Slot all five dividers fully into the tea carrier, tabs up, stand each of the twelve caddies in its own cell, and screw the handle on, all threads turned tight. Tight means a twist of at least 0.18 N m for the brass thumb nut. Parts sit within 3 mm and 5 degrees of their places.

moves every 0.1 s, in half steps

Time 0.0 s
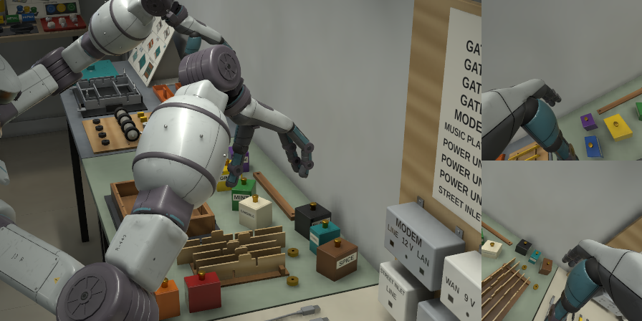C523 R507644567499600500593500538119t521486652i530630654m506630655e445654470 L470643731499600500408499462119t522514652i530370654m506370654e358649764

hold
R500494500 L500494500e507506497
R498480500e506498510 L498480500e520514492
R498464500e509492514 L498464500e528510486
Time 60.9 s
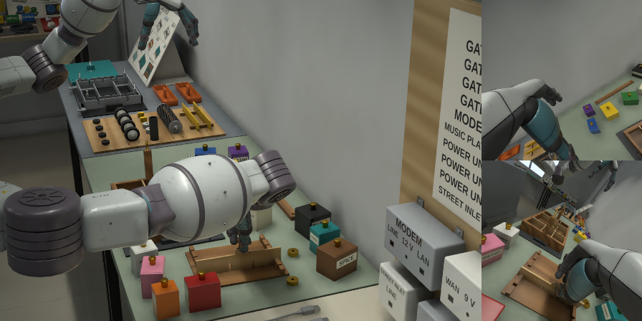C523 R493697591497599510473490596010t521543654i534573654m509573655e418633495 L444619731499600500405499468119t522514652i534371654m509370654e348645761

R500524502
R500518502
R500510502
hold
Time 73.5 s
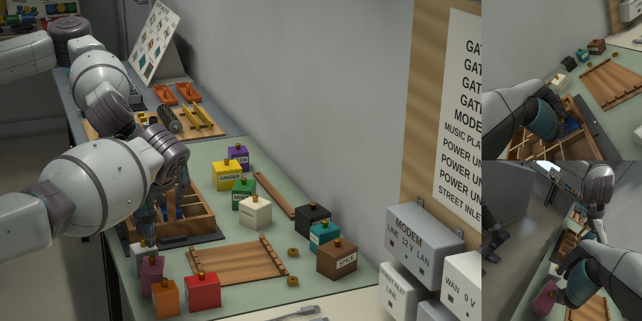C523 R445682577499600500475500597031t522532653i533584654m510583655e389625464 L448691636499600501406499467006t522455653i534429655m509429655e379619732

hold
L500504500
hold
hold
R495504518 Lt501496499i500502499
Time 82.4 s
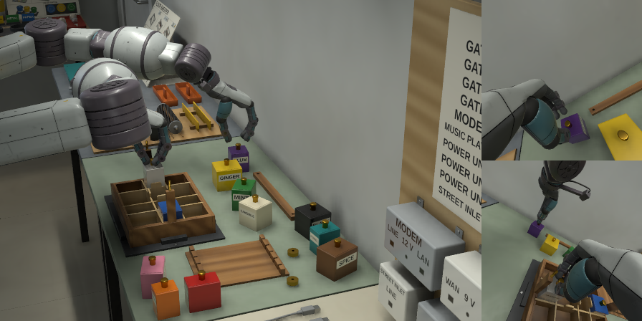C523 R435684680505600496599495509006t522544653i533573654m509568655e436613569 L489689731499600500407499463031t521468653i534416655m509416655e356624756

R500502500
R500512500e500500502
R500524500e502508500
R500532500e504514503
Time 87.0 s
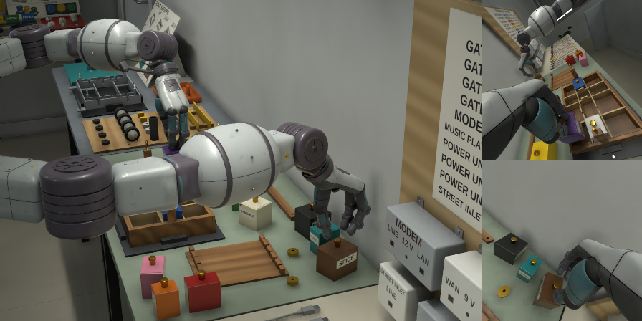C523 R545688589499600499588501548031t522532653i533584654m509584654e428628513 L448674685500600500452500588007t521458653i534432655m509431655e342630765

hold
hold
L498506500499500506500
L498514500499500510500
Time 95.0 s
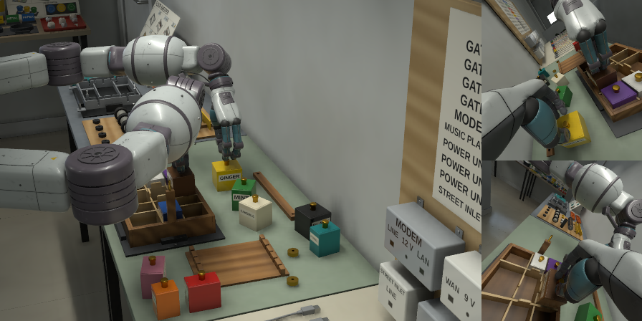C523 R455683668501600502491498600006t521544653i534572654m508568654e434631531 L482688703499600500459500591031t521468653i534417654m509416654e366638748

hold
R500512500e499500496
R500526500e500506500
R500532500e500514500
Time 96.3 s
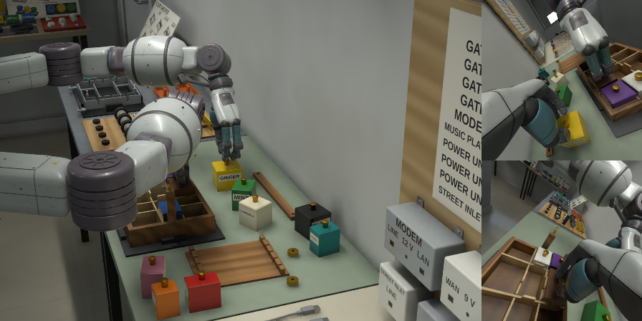C523 R455691668501600503491498600006t521544653i534572655m508568654e434634531 L482689703499600500459500591028t521466653i534418654m509417654e366638748

Rt500499500i500501500m500501500 L500520500500502500500t500495500i500503500
L502518498t500495500i500503500m500505500
Rt500499500i500502500m500502500 L502518498t500495500i500504500m500505500
R500498498t500499500i500502500m500502500 L500516500t500495500m500505500
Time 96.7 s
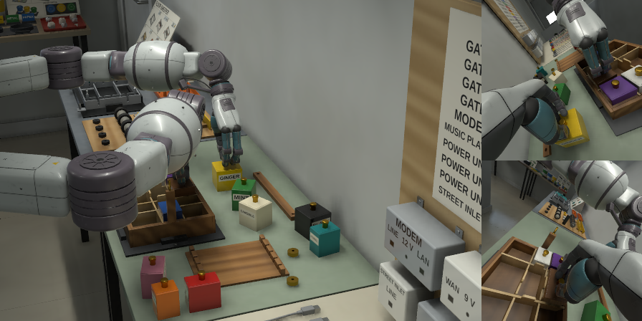C523 R455692668501600502491498600008t521543653i534574655m508569654e434634531 L482693702498600500460500592017t521460653i534422654m509424654e367641747

R500482500t500494500i500506500m500507500 L500510500t500495500i500504500m500505500
R505464497500502500500t500491500i500510500m500514500 L500502500500500498500t500495500i500504500m500505500
R529454480500514500500t500490500i500510500m500514500 Lt500495500m500505500
R561458461500528500500t500494500i500505500m501509500e491468468 Lt500499500i500504501m500502500
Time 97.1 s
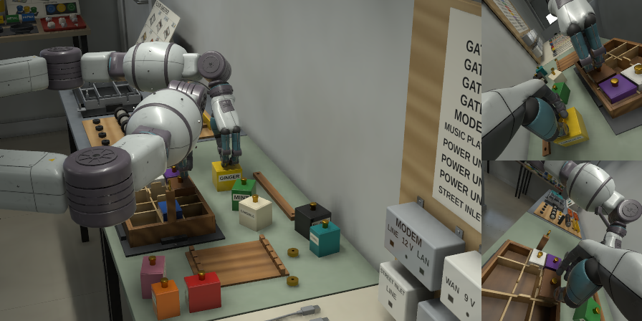C523 R459684665501600502498498600029t521534653i534584655m508583654e434632530 L482694703499600500460500592009t522456654i534426654m509428655e366641747

R585470446500538500500e488472460 Li500504500m500500499
R596482438500544500500e486480457 Li500505500
R599492434500546500500e487482464
R603494434500546500500e488480470 Lt500494498i500502499m499503499
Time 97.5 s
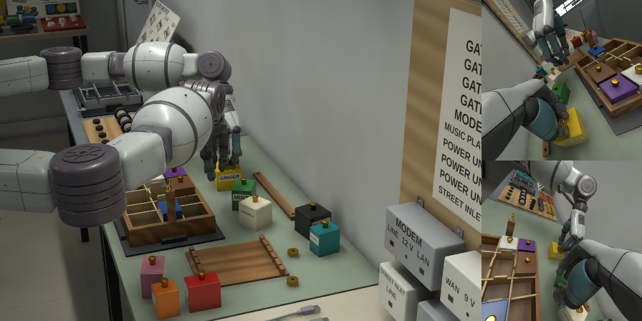C523 R480680651501600502530498595031t521532653i534584655m509584654e431627521 L482694702499600500460500592008t521457654i534429655m509428654e366641747

R601500434498546500500 Lt501491498i499502499m499504499
R601502434498548500500 L500498500t501493498i499501499
R603504436498548500500 L500482500t501495499m500502500
R603504435498548500500e497486495 L498458498498498500500
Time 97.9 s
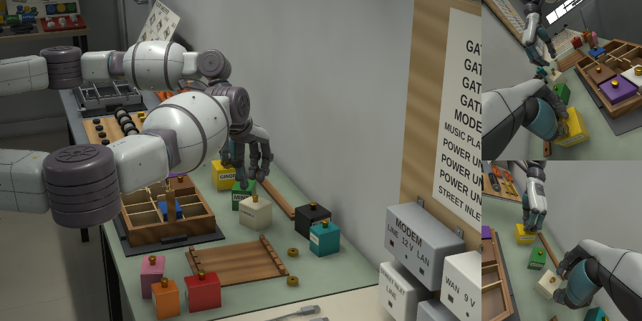C523 R502681637500600500562500579031t521532653i534584655m509584654e429625517 L482692702499600500460500591006t522455653i534428655m509429655e366641748

R601506434498546498500e500486502 L491426493498490500500t500495499i500503499
R599506434498546498500e501496504 L476404482500480500500m500503499
R599514434498548498500e504500513 L454402467500466500500t500494498e444442548
R599514436498546498500e507500519 L438414454500452500500i499503499e427430556
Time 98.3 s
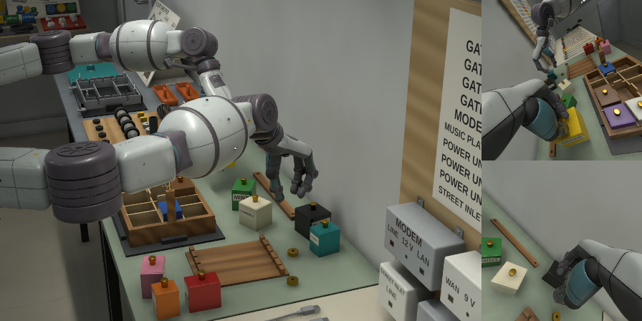C523 R524683622499600500585501552031t521532653i534584655m509584654e430624518 L475673697499600500442500581006t522455653i534429655m509429655e360631754

R589512445498540498500e509498524 L433430449500444500500e422420549
R576520451498536498500e512506528 L429458447498442500500e431434542
R560520462498528498500e509506524 L429472445498444498500e441444530
R540522476498518498500 L431484445498446500500e450448521
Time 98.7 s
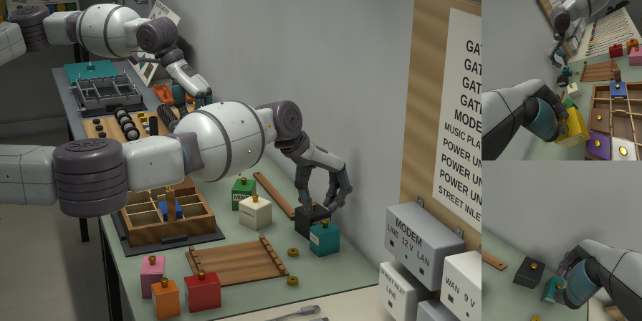C523 R539687613499600500595501531031t521532653i534584655m509584654e432624524 L460664686500600500413500550006t522455653i534429655m509429655e345616762

R524518487498512498500 L433490448498446500500e466448509
R511512494 L431498447498444502500e483472504
L429500445498442502500e502506500
R500502500 L426510442498438502500e521524493
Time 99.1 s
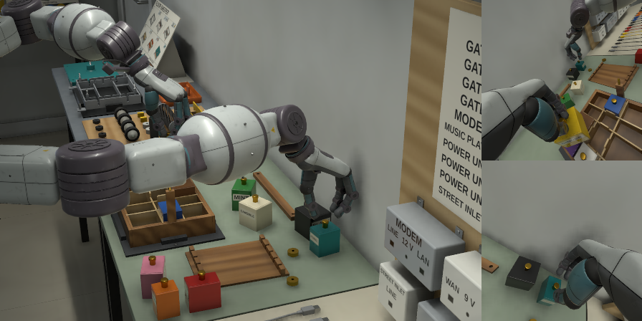C523 R541689611499600499596501527031t521532653i534584655m509584654e432625525 L446664676500600499401500514006t522455653i534429655m509429655e341610764

L422516438500434502500e539510480
L422522438500434502500e552486465
L426530440502438502500e564478453
L442530453502452502500
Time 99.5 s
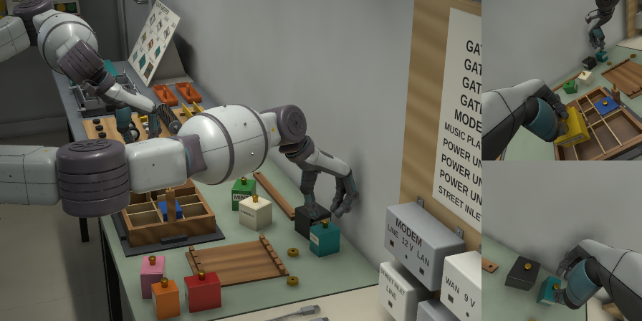C523 R541689611500600499596501527031t521532653i534584655m509584654e432625525 L428669662501600498407500463006t522455653i534429655m509429655e350610758

L462530468502468502500
L482522485501484504500
hold
hold
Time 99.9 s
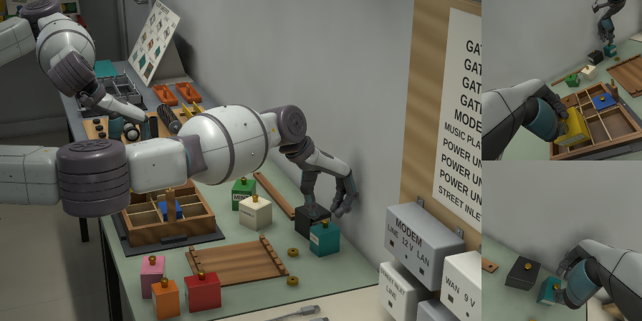C523 R541689611500600499596501527031t521532653i534584655m509584654e432625525 L424673659500600499412499453006t522455653i534429655m509429655e356610754

L500500500
hold
L498506500504502501500
L494514501508504501500
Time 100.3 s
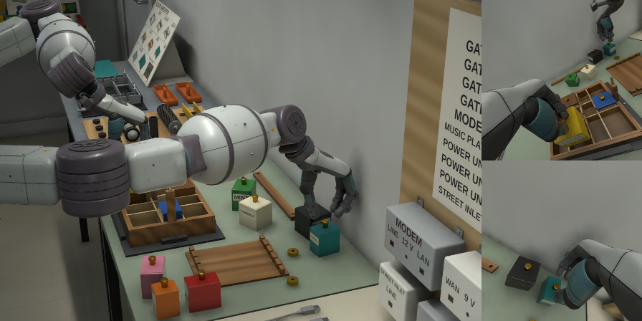C523 R541689611500600499596501527031t521532653i534584655m509584654e432625525 L424674659499600501411500454006t522455653i534429655m509429655e357610753

L494518499506504503500
L496518499504504503500t499495499m500504498
L498518500502502500500
L500520500e502504500
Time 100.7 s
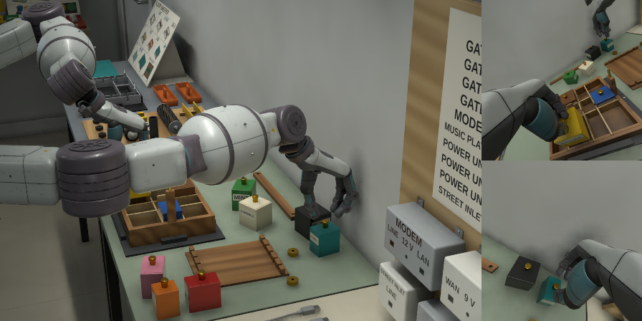C523 R541689611500600499596501527031t521532653i534584655m509584654e432625525 L423678659498600504410500456006t521455654i534429654m509429654e358612753

L502520500
L502520500
L502518500
L500516500
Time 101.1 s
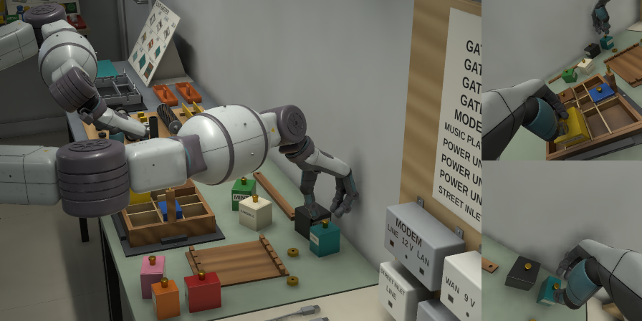C523 R541689611500600499596501527031t521532653i534584655m509584654e432625525 L424682660498600504410500456006t521455654i534429654m509429654e358613752

L500512500
hold
hold
L500512500
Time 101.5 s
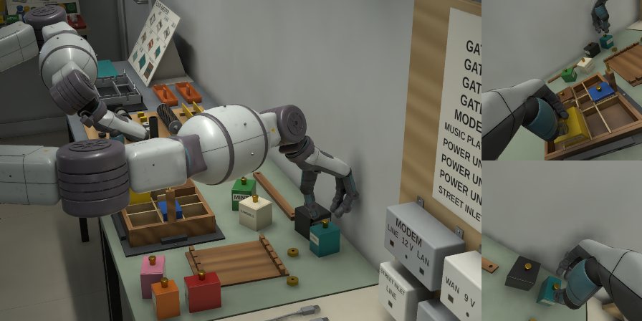C523 R541689611500600499596501527031t521532653i534584655m509584654e432625525 L424684660498600504410500456006t521455654i534429654m509429654e359614752

L500524500
L500532500
L500532500e504510499
L500526500e502508500
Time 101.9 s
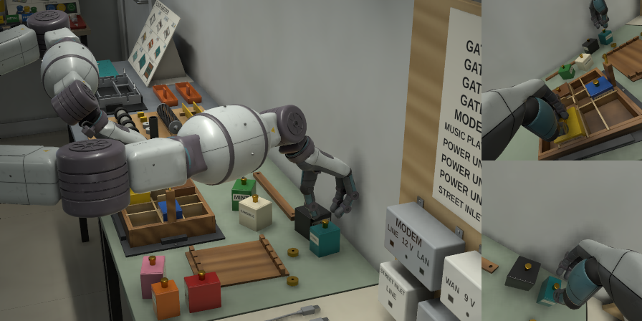C523 R541689611500600499596501527031t521532653i534584655m509584654e432625525 L424691660498600503410500456006t521455654i534429654m509429654e360618752

L500514500
hold
hold
hold
